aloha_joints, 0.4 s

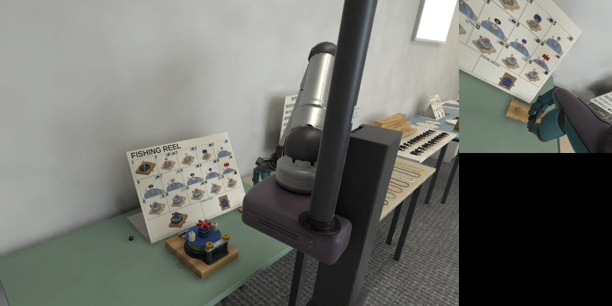R joints 70 52 17 122 -29 -24 -14, 356 -280 140, 0 0 -100, 94 -34 0, 8, tips 16 34 124, 24 56 125, 6 58 125, -10 43 56, -22 42 51. Torso joints 905. Base. Camera -248 729 732, 57 -74 -35, -78 -63 6
[1.220, 0.909, 0.290, 2.134, -0.498, -0.418, -0.243, 0.08, 0.016, 0.034, 0.124, 0.024, 0.056, 0.125, 0.006, 0.058, 0.125, -0.010, 0.043, 0.056, -0.022, 0.042, 0.051, 0.905, 0.000, 0.000, 0.000]

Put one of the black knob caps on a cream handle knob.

[0.899, 0.833, 0.230, 2.378, -0.137, -0.658, -0.295, 0.00, 0.016, 0.045, 0.121, 0.023, 0.052, 0.123, 0.006, 0.052, 0.123, -0.010, 0.043, 0.056, -0.022, 0.042, 0.051, 0.905, 0.000, 0.000, 0.000]
